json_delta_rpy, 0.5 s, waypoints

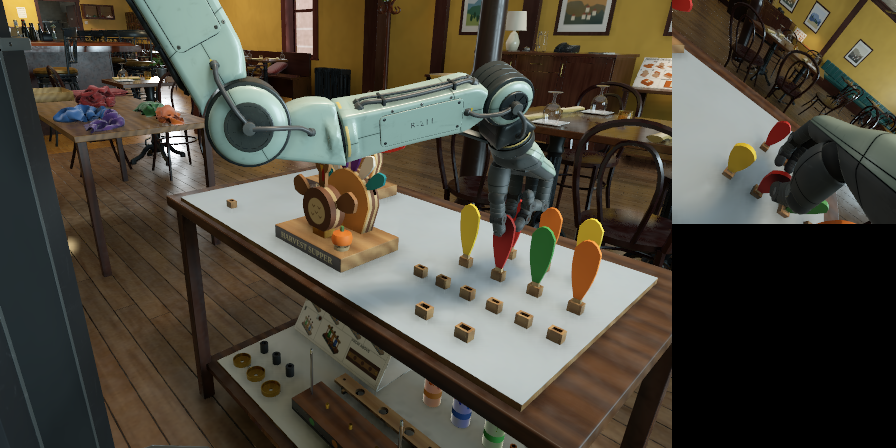R 657 213 123, 0 0 -100, 74 68 0, 23, tips 20 35 148, 31 77 150, 8 78 150, -13 48 79. Base. Camera 370 -538 420, -2 93 -38, 100 2 1

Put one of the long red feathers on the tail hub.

{"arm": {"position": {"x": -0.7, "y": 0.5, "z": -5.4}, "rotation": {"roll": 0.1, "pitch": -0.1, "yaw": -0.1}, "grip": 0.17, "thumb": {"thumb_x": 0.0, "thumb_y": 2.0, "thumb_z": 0.0}, "index": {"index_x": 0.2, "index_y": -4.0, "index_z": 0.0}, "middle": {"middle_x": 0.0, "middle_y": -3.0, "middle_z": 0.0}, "ring": {"ring_x": 0.0, "ring_y": 0.0, "ring_z": 0.1}}, "base": {"forward": -0.1, "left": 0.0, "turn_left": 0.0}}
